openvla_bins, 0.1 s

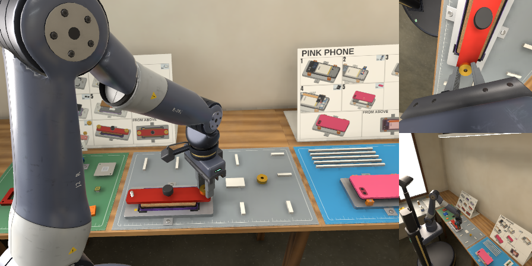R 15 142 719, 4 81 59, -55 -47 69, 28. Base. Camera 596, -4 -80 -60

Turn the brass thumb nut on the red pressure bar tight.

128 128 128 130 161 153 51 128 128 128
